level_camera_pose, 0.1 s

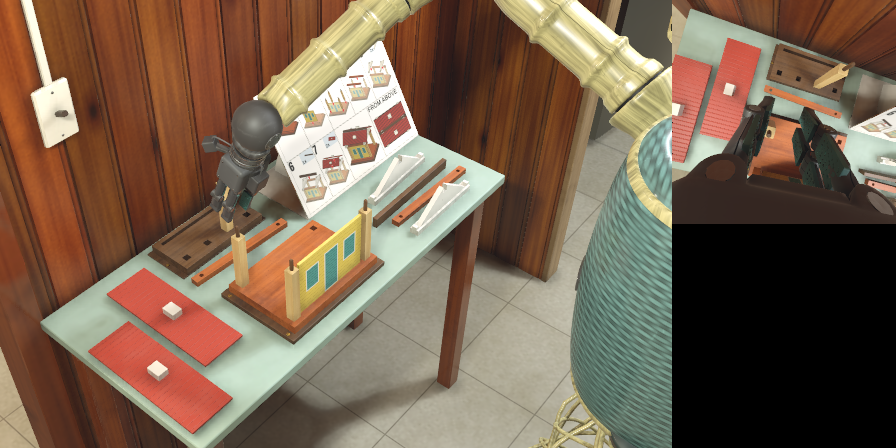R -197 1073 1264, -28 93 23, 64 0 77, 36. Camera 1302, 0 67 75, 100 0 0
R451768566472593523564500577036

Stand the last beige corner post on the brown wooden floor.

R448767577472593523564500577036
